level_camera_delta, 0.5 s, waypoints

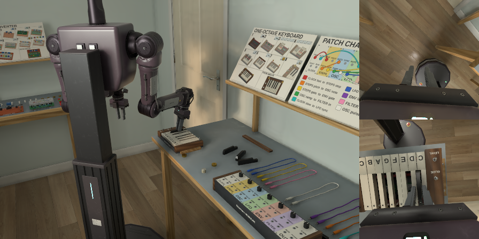R -34 748 1756, -23 97 -12, -44 0 90, 16. L -390 720 1895, 2 100 4, 88 0 -48, 28. Base. Camera 804, -1 37 93, 100 4 0

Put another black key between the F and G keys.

R529475473500521490500 L500500500 B500500500
